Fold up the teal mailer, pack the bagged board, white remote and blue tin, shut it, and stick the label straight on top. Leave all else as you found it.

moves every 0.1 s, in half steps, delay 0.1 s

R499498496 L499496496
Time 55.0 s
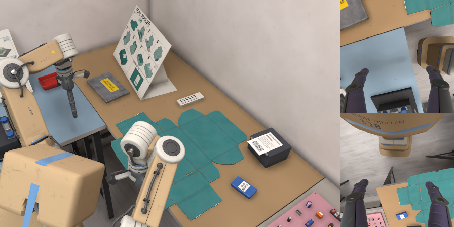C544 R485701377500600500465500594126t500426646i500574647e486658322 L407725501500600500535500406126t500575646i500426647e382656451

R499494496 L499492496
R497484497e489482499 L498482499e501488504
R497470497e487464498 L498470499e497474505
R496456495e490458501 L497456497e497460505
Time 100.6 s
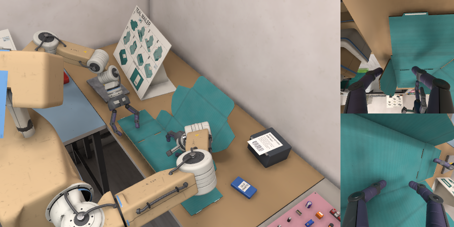C544 R509750465468581550448441562050t500468645i500534647e520672377 L466749490534579449583500556065t500541646i500459647e388672520

Rt500479501 L556476525499500496500
L557478514496500495500
L555482496492500494500
L552486478489498493500i500503500
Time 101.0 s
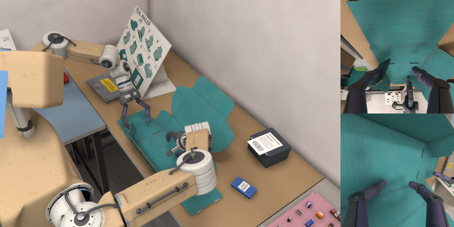C544 R509750465468581550448441562050t500467645i500534647e520672377 L476745494536577447583500556067t500541646i500457647e396672517

L545488463489498491500
L538490453489500491500i500503500
L528494441491500492500
L518502436492498494500i500502499
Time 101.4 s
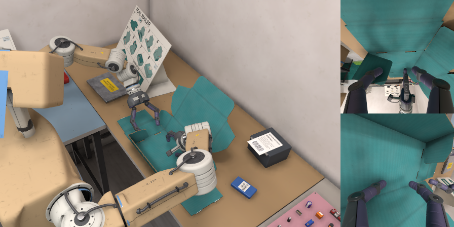C544 R509750465468581550448441562050t500467645i500534647e520672377 L486743484540570441583500556065t500541646i500459647e402676515

L508504443e502516499
L497504455495500497500e498508501
L494500475i500499500
Li500498501
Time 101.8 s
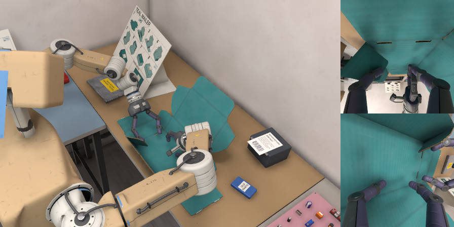C544 R509750465468581550448441562050t500467645i500534647e520672377 L486744475542567438583500556063t500541646i500462646e402678515

L495498506
L489498518i500498501
Rt500479502 L477498541
L466496559i500498500
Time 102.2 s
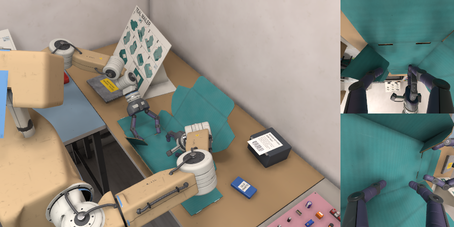C544 R509750465468581550448441562050t500467645i500534647e520672377 L484744480542567438583500556064t500541646i500460647e399678516

L465496569
L467496571502498501500i500499500
L470498566508494506500
L472498559514488510500
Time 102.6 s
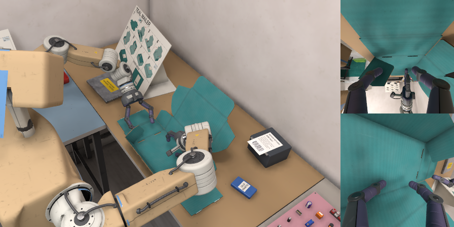C544 R509750465468581550448441562050t500467645i500534647e520672377 L478744493542568440582500557066t500541646i500459647e395676518

L476500551520480517500
L484502545525474522500
L506508534523472522500
L532512524518474518500
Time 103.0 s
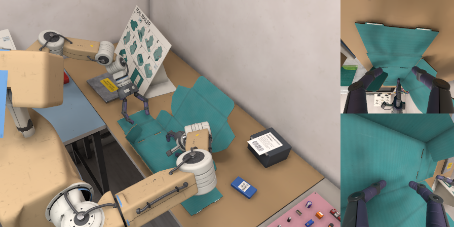C544 R509750465468581550448441562051t500467645i500534647e520672377 L474745504541580457572500569066t500541646i500459647e392671519

L561522523512476513500
L579532526509478510500
L574528517508482506500
L552516501505486503500
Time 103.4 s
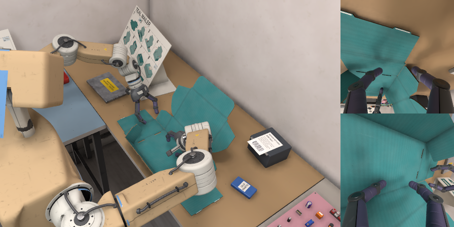C544 R509750465468581550448441562050t500468645i500534647e520672377 L488752511539587470559501581066t500541646i500459647e410673511

L535504477501492496500
L523494458495496489500
L498482459492504488500
L474474468492510486500
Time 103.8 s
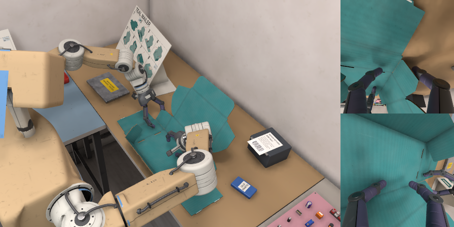C544 R509750465468581550448441562050t500468645i500534647e520672377 L494752505544585470556500583066t500541646i500459647e411675510

Rt500479501 L458466471490518486500
L453466470490522488500
L461466462490526488500
L475470451488528489500
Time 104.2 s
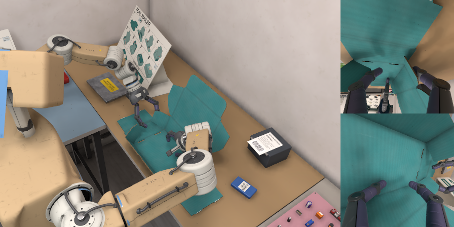C544 R509750465468581550448441562050t500467645i500534647e520672377 L486746499547579459566500575067t500542646i500459647e400674516

L497478451489528491500
L515484452489528491500t500499501i500499500
L525492453489522493500i500497500
L532498455492516494500i500496500
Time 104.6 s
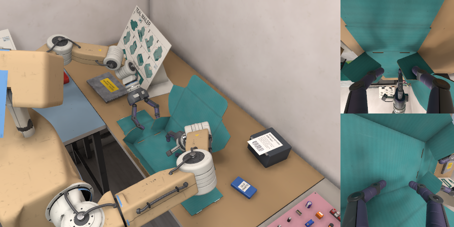C544 R509750465468581550448441562050t500467645i500534647e520672377 L486741490543572445579500561063t500542646i500462646e400674516

L546506459492510494500t500499500i500495500
L555514469494504495500
L540512481
Rt500480502 L518504490499498498500i500500501
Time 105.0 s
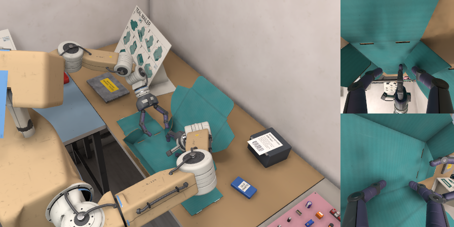C544 R509750465468581550448441562050t500467645i500534647e520672377 L495743483541567438583500556066t500541647i500458646e410677510

L503498497i500501500
L495498504t500501499
L482496518
L468494533
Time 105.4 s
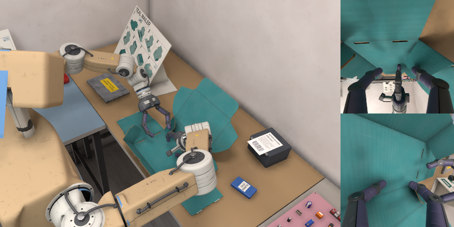C544 R509750465468581550448441562050t500468645i500534647e520672377 L495744484542567439583500556065t500541646i500459647e411678510

L454494549
L445494559t500505500i500497500
L443494553497496503500t500504500
L446494544494486506500
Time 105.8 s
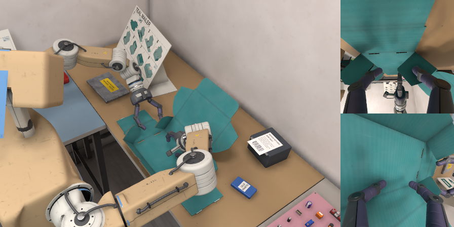C544 R509750465468581550448441562050t500468645i500534647e520672377 L485743495543567439582501558071t500545646i500457647e402676515

L450496534486460515500e424506532
L447496531475434527500
Rt500479502 L445500533468418533500
L448504537468414531500
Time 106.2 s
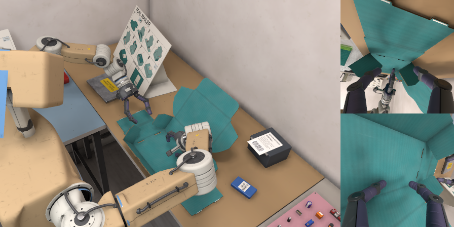C544 R509750465468581550448441562050t500467645i500534647e520672377 L475742502554566447557519580072t500545646i500456647e388678520

L456504532472416525500
L466502525482422516500
L476502516486424510500
L482502510490424509500e457504496
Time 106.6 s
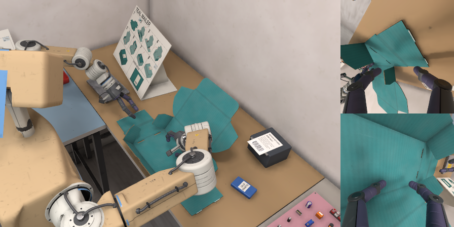C544 R509750465468581550448441562051t500467645i500534647e520672377 L467744510568568472499539592072t500545645i500456647e367683522

L489500505490424509500e483498499
L497500503492430507500e511498501
L502498501497458503500
Rt500480502
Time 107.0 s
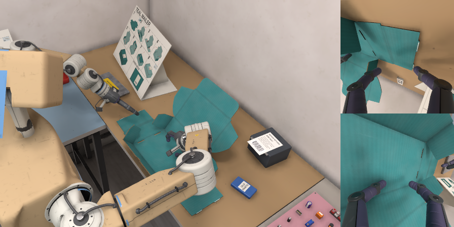C544 R509750465468581550448441562050t500467645i500534647e520672377 L465745512571571503453544576072t500545645i500456647e362683521

hold
L499498498500500500500
Rt500480501 L499498498498496501500
L504500501497478503500
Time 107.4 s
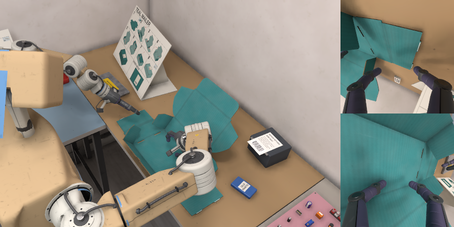C544 R509750465468581549448441562050t500467645i500534647e520672377 L466745512570571506450544574072t500545645i500456647e363683522

L509500503495460506500
L512498505495460506500
L512496505497468505500
L507496504499482502500
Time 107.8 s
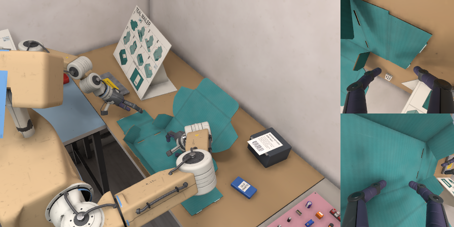C544 R509750465468581549448441562050t500468645i500534647e520672377 L467745514565573519433545559072t500545645i500456647e370683522

L502498499501492502500
hold
hold
hold
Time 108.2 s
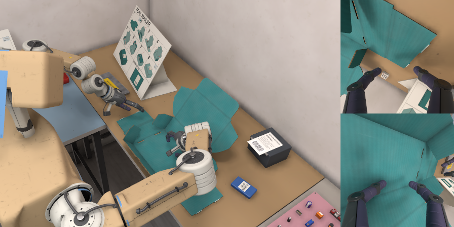C544 R509750465468581549448441562050t500467645i500534647e520672377 L468745514563574523429544555072t500545645i500456647e374682522

L499508496
L498520494
L498522492
L500518494
L504512493
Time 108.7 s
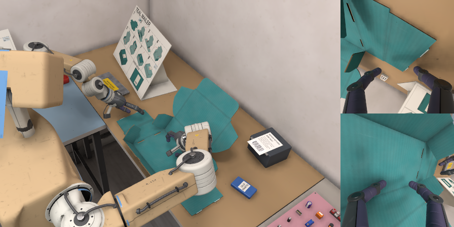C544 R509750465468581549448441562050t500467645i500534647e520672377 L468749514563574523429544555072t500545645i500456647e374684522

Rt500480502 L505506490t500500501
L508506485
L509506483498502499500
Rt500480502 L506504486492500494500
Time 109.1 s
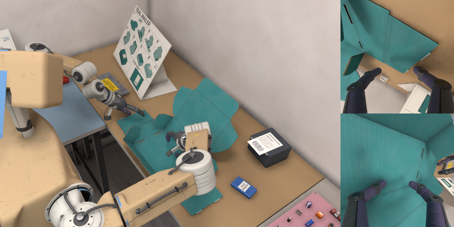C544 R509750465468581550448441562050t500467645i500534647e520672377 L468750513563574524429543555072t500545646i500456647e376685521

L500500494482500489500
L494496502464500478500
L490492507450500467500
L486490515442500459500t500503501
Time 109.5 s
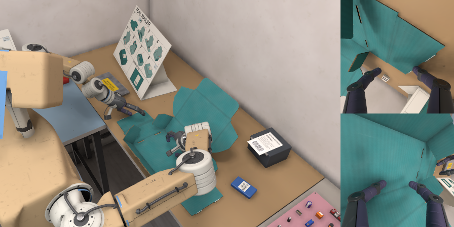C544 R509750465468581550448441562050t500467645i500534647e520672377 L469749512568571515432554549070t500543646i500456647e370687521

L486490515436502455500
L486492515440502455500
L485494513450500459500t500504500e467524487
L489490505466500462500
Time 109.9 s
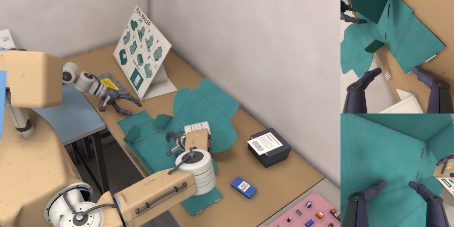C544 R509750465468581549448442563051t500467645i500534647e520672377 L466746516586551490452585520071t500544646i500456647e353691519

L489484499481500464500
L489478493492500467500
Rt500481502 L493474490495500470500t500498500
L495470489493502471500t500497500
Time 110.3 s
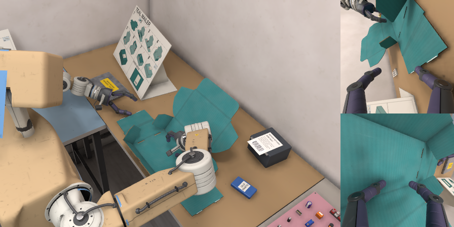C544 R509750465468581549448442563051t500467645i500534647e520672377 L464743518595527483473596506076t500549646i500456647e349694517

L498466486494502473500t500496500
L501466483493500477500t500495500
Rt500482502 L505470482494500481500t500503500i500493500
L510478478496502487500t500510500i500490500
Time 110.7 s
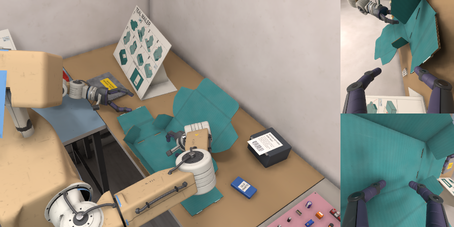C544 R509750465468581549448442563051t500467645i500534647e520672377 L462737517598510483490599503073t500546646i500456647e347697515

L515486473497502490500t500512500
L521492466t500510500
L527498458t500511500
Rt500483501 L533512450t500514500
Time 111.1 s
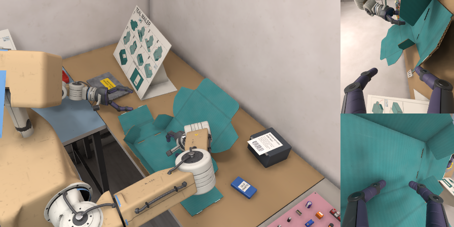C544 R509750464468581549448442563051t500466646i500534647e520672377 L464733514598504483496600503084t500547646i500447647e348698515

L529512458t500505500
L525514459
L524510461i500497500
L522504464t500498500
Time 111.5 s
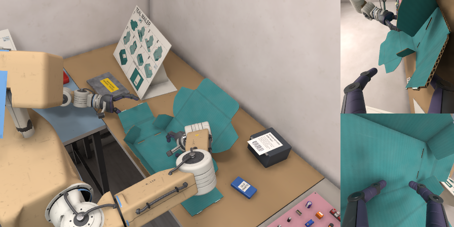C544 R509750464468581549448442563051t500467645i500534647e520672377 L471737504598504482496600501100t500563646i500446647e354704515

L520498469t500496500i500498500
L515486474499500498500t500495500
L511474480499500496500t500494500e509496503
L507470483498500494500t500494501e509494503
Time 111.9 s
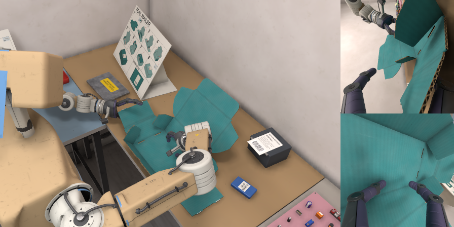C544 R509750464468581549448442563051t500467645i500534647e520672377 L474737499598503482497600501101t500562645i500444647e356706514

Rt500483502 L507472483498500492500t500494501
L508476479496500489500
L508478477497500484500t500494501
L509484474497500482500
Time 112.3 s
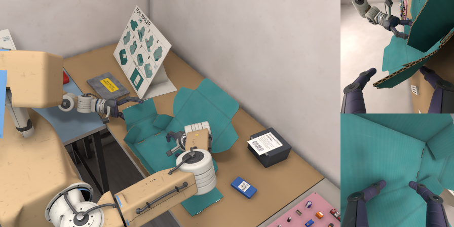C544 R509750464468581549448442563051t500467645i500534647e520672377 L476731496598498482502600500098t500559646i500444647e357706514

L509488474497500482500t500495501
L511490474497500484500
L511490474498500488500
L507494483498500492500t500497500
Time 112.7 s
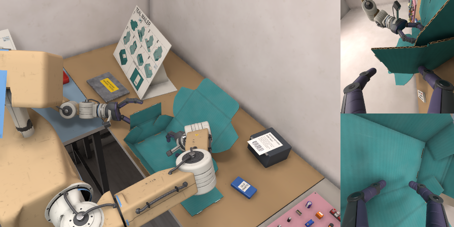C544 R509750464468581549448442563051t500467645i500534647e520672377 L478728491597485482515599498095t500556646i500444647e361713511

hold
L500500500501500502500
Rt500484503 L497502505502500506500t500499500
L493504517502500514500t500501500
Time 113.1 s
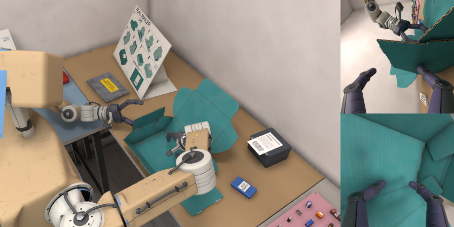C544 R509750464468581549448442563051t500467645i500534647e520672377 L478728490597483482517599497093t500554646i500444647e362713511

L488508529503500522500t500502500
L485510534503500524500t500503500
Rt500483502 L482512537505500522500
L481508539505500522500t500502500
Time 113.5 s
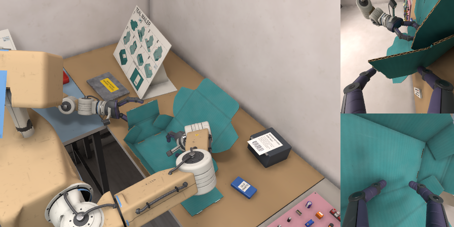C544 R510750464468581549448442563050t500467646i500534647e520672377 L476731495598496482504600499094t500555646i500444647e358707514

L478506544505500522500t500494500i500506500
L474498552505500524500t500496500i500504500
Rt500483501 L468490558506500525500t500487500i500519500
L473488548505502522500t500493500i500505500
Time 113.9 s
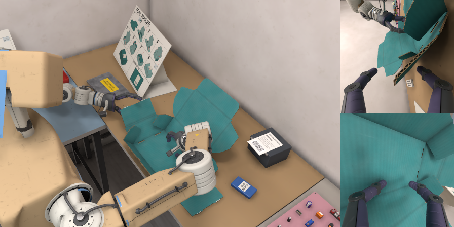C544 R510750464468581549448442563050t500467646i500534647e520672377 L471732506597515483486599503086t500552646i500448647e350696517

L479488534503502516500i500504500
L490492516500500508500t500496500i500514499
L497494503t500502500i500501500
Lt500502500i500501500
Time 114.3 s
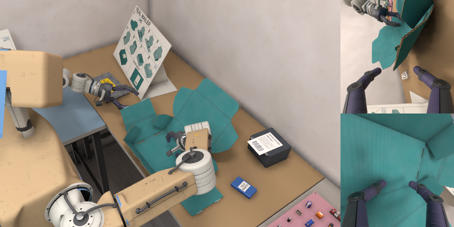C544 R509750464468581549448442563051t500467645i500534647e520672377 L467731513596524483477597504069t500544646i500458647e348692517

Lt500501500i500493500
R496514495 L501496498501502502500
R496506495 L505480494503506510500
R496494495 L510458493506510521500
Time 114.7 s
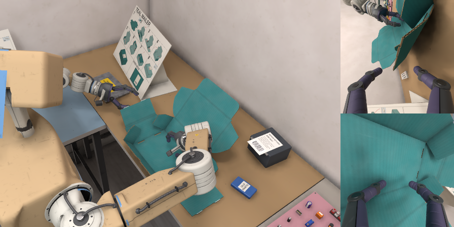C544 R509750464468581549448442563051t500467645i500534647e520672377 L467731513595524482476597504071t500545646i500457647e348691517

R498482488502498499500 L516440491511516534500
R508470477505492494500 L519430486513522542500e561442523
R523458453512476486500t500494501 L521432479516524545500e584436522
R535454429520460477500t500507500 L526444469517526543500e606434520
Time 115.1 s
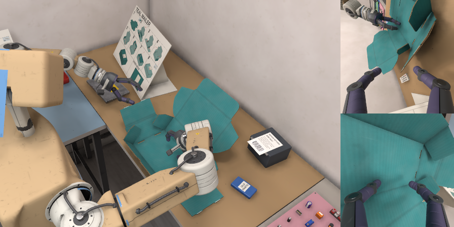C544 R510747463468581549446442561065t500453647i500534647e521669375 L470721511586545474458590514072t500545646i500456647e354683520

R542460410525450472500t500512499e527458417 L541454448519528540500e628430507
R543470407526446469500t500511499 L551464428520530540500
R538484411528446468500 L557476418519526536500
R531498417531446470500e516504422 L559490413518522532500
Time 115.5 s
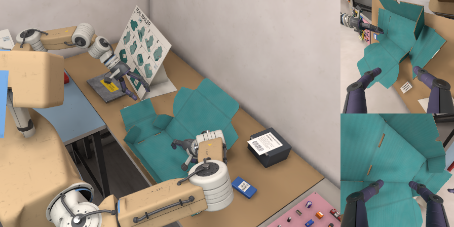C544 R518739447468579552420448530055t500462646i500534647e527661358 L477713502564570467439572534072t500545646i500456647e377669522

R525508423531446472500e514522429 L563514405517514528500
R524514428531446472500e509528441 L568534402518508524500
R524518436529448472500e508532450 L570552399517506522500
R522520449528454475500 L563560405513504517500
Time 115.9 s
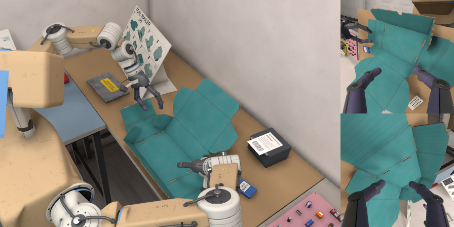C544 R524740431463574556407465485053t500465646i500534647e530663341 L490716483543585470431552550072t500545646i500456647e406659511

R522530456528460475500 L554566417510502512500
R522536464528466475500e502536480 L543564437506500505500
R518542469523470478500e503542491 L534576448502500501500
R513538475518476484500e504536499 L528582456502500499500
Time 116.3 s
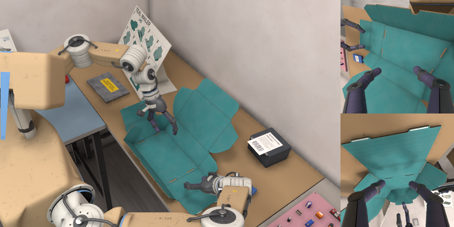C544 R530746421459569559412489453053t500465646i500534647e530670334 L502729466534591476427541555072t500545646i500456647e426662495

R506522486512486490500e500522500 L519572467
R501506496e501514502 L512550478
L503526489
L498508499500500500500
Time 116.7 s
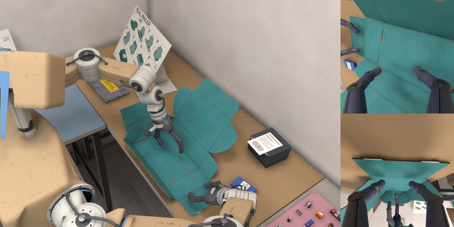C544 R532752418457567561418500443053t500465646i500534647e530675332 L508745458533592477427540556072t500545646i500456647e432672488

hold
hold
hold
hold
hold
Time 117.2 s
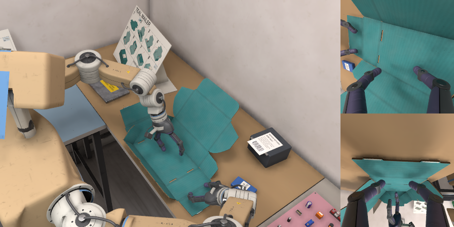C544 R532752418458567561418500443053t500465646i500534647e530675332 L508746458533592477427540556072t500545646i500456647e432672487

R496496501 L494496502
hold
L494498502
hold
hold
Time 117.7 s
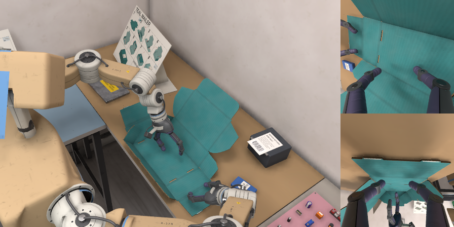C544 R532752418458567561418500443053t500465646i500534647e530675332 L508745458533592477427540556072t500545646i500456647e432672488

Rt500498500i500502500
Rt500484501i500517501
Rt500460496i500541497
Rt500447487i500553489
Rt500453480i500548482
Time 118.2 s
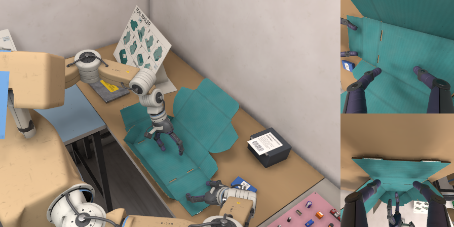C544 R532752418458567561418500443089t500446647i500552648e530675332 L507746458533592477427540556072t500545646i500456647e432672488

Ri500531483
Rt500488491
Rt500494495
Rt500496495
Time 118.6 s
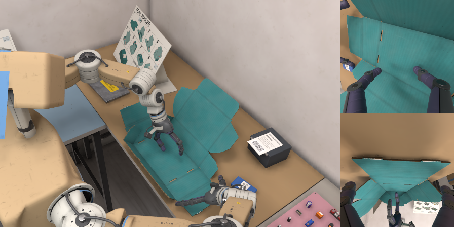C544 R532752418458567561418500443126t500403632i500600630e530675332 L507746458533592477427540556072t500545646i500456647e432672488

Rt500499498
R497500503 L496500499
R492510507 L495510497
R485518513 L494520495
